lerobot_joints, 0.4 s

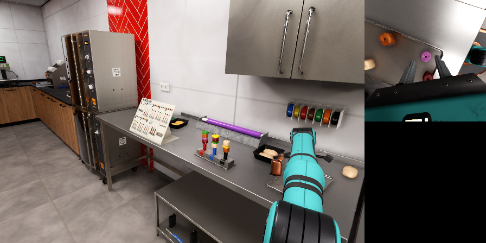R joints -27 -16 109 -13 84 -103, 480 154 71, 16 -18 -97, -76 -65 0, 48. Base. Camera -396 -180 602, 52 80 -31, 84 -55 1
{"j1.pos": -26.7, "j2.pos": -16.0, "j3.pos": 109.1, "j4.pos": -13.2, "j5.pos": 83.5, "j6.pos": -102.7, "grip.pos": 44, "forward.pos": 0.0, "left.pos": 0.0, "turn_left.pos": 0.0}

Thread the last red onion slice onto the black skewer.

{"j1.pos": -26.1, "j2.pos": -15.9, "j3.pos": 110.2, "j4.pos": -13.7, "j5.pos": 82.3, "j6.pos": -102.2, "grip.pos": 44, "forward.pos": 0.0, "left.pos": -0.1, "turn_left.pos": 0.0}
